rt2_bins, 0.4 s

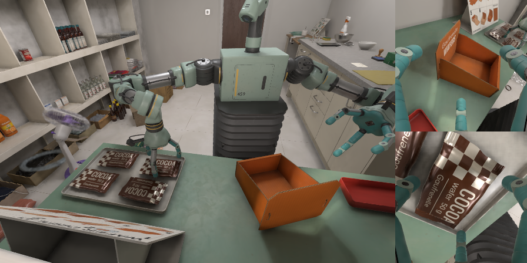R 388 -380 36, 0 0 -100, -99 10 0, 125, tips 0 -71 147, 61 35 147, -60 35 147. L 487 186 205, 46 -82 -34, -55 -56 62, 119, tips 0 68 147, 59 -34 147, -58 -34 147. Base. Camera 910 -205 527, -82 -5 -56, -4 100 -3

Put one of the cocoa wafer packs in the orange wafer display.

0 128 128 119 128 128 128 31 128 128 128 128 128 128 128 128 128 128 128 128 128 128 128 41 128 128 128 128 128 128 128 128 128 128 128 128
